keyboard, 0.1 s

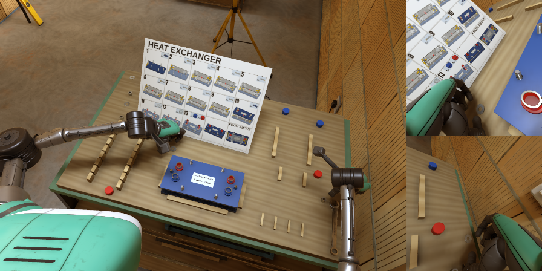R 454 845 423, -1 100 -1, 83 1 55, 18, tips 16 24 107, 17 70 108, 6 44 74, -10 40 66, -22 39 60. L -78 864 584, 0 100 0, -71 0 -71, 19, tips 17 -23 106, 17 -71 107, 6 -43 74, -10 -40 66, -21 -39 60. Base. Camera 907, 3 81 59, 100 -4 0

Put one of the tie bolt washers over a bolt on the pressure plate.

R> d4 f4 w1 e1
